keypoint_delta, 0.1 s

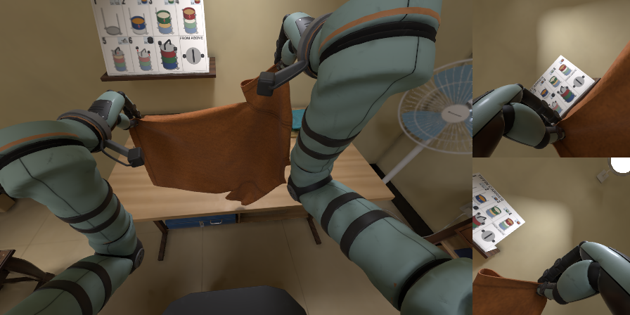R 83 116 352, -6 75 66, -6 -67 74, 0, tips 14 32 105, 18 41 105, 4 40 106. L -219 224 326, -5 77 64, 7 64 -76, 0, tips 12 -32 105, 19 -43 106, 2 -42 106. Base. Head -5 42. Camera 1415, 1 73 69, 100 -1 0

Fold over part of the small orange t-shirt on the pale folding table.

R499500501501501500501501500t500513496i499494498m500495497 L500500501499501500499501500t503479491i497516493m502508496 B500500500
